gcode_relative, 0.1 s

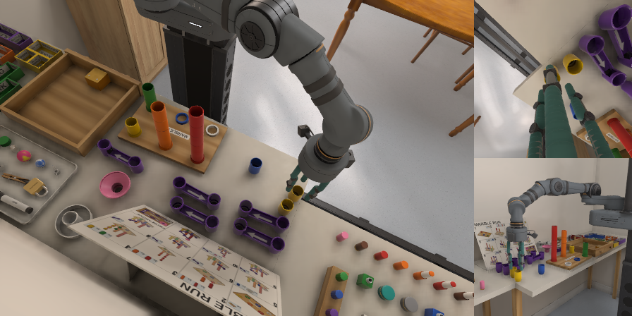R 363 520 82, 1 0 -100, 100 -8 1, 49. Base. Camera 747 394 791, -49 -9 -87, -36 93 11

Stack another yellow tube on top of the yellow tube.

G91 G1 X-0.9 Y-0.3 Z-12.2
